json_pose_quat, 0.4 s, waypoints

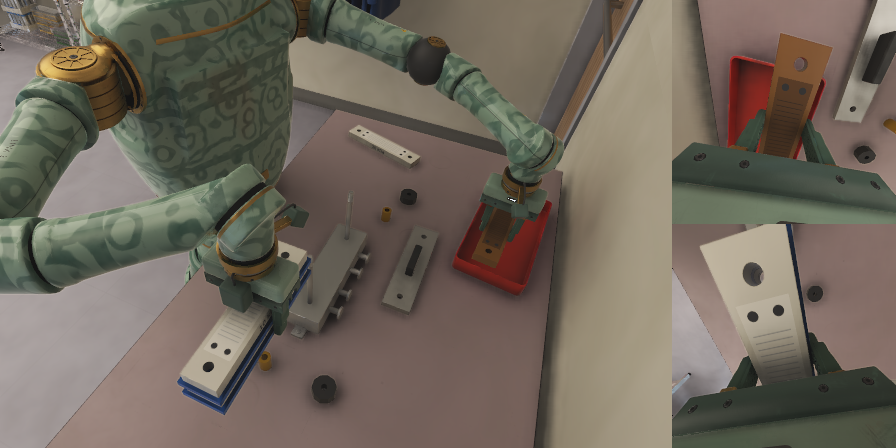R 441 -289 230, 0 0 -100, 97 23 0, 59. L 624 230 105, 0 0 -100, -99 -13 0, 49. Base. Camera 705 -496 752, -40 57 -72, 79 61 5
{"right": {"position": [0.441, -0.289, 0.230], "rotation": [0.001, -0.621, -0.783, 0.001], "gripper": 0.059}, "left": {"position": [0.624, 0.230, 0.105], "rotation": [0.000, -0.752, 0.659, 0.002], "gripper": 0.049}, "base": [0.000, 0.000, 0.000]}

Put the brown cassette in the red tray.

{"right": {"position": [0.441, -0.289, 0.231], "rotation": [0.000, -0.622, -0.783, 0.001], "gripper": 0.050}, "left": {"position": [0.615, 0.285, 0.070], "gripper": 0.039}}
